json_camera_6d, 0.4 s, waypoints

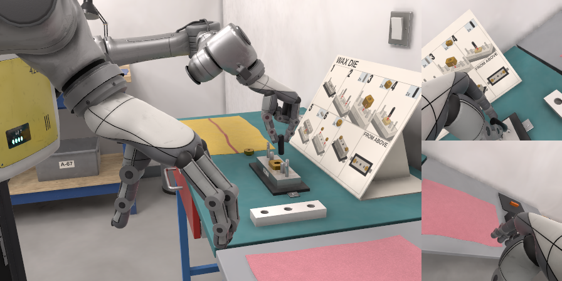R -42 87 472, 5 95 31, 96 5 -28, 104, tips 9 -10 133, 25 112 135, 7 113 135, -11 113 131. L 159 -10 964, 4 95 30, -98 10 -17, 2, tips 16 -37 134, 18 -62 135, 7 -48 68, -11 -46 61. Base. Camera 1278, -4 -95 -31
{"right": {"position": [-0.042, 0.087, 0.472], "rotation": [0.283, -0.310, 0.908, 0.958, 0.047, -0.283], "gripper": 0.104, "thumb": [0.009, -0.010, 0.133], "index": [0.025, 0.112, 0.135], "middle": [0.007, 0.113, 0.135], "ring": [-0.011, 0.113, 0.131]}, "left": {"position": [0.159, -0.010, 0.964], "rotation": [0.196, 0.289, -0.937, -0.980, 0.101, -0.174], "gripper": 0.002, "thumb": [0.016, -0.037, 0.134], "index": [0.018, -0.062, 0.135], "middle": [0.007, -0.048, 0.068], "ring": [-0.011, -0.046, 0.061]}, "base": [0.000, 0.000, 0.000]}

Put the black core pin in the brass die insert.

{"right": {"position": [-0.042, 0.088, 0.471], "rotation": [0.284, -0.308, 0.908, 0.958, 0.047, -0.283], "gripper": 0.104, "thumb": [0.009, -0.010, 0.133], "index": [0.025, 0.112, 0.135], "middle": [0.007, 0.113, 0.135], "ring": [-0.011, 0.113, 0.131]}, "left": {"position": [0.163, -0.014, 1.043], "rotation": [0.190, 0.295, -0.936, -0.981, 0.094, -0.170], "gripper": 0.000, "thumb": [0.017, -0.047, 0.131], "index": [0.019, -0.052, 0.132], "middle": [0.007, -0.048, 0.069], "ring": [-0.011, -0.045, 0.062]}, "base": [0.000, 0.000, 0.000]}
